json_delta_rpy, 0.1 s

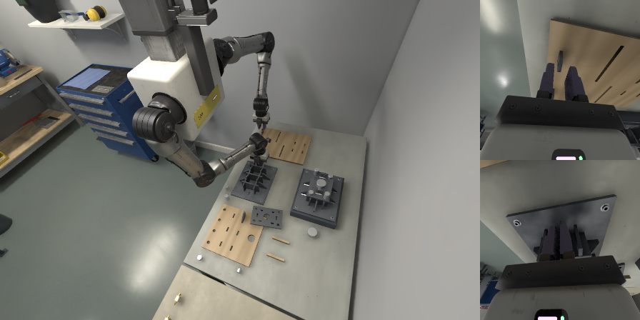R 242 118 44, 0 0 -100, 100 -1 0, 6. L 159 393 61, 0 0 -100, 100 -1 0, 22. Base. Camera 556 -600 1022, -34 55 -76, 91 38 -13

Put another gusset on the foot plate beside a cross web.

{"right": {"position": {"x": -0.4, "y": -1.4, "z": -0.7}, "grip": 0.00}}
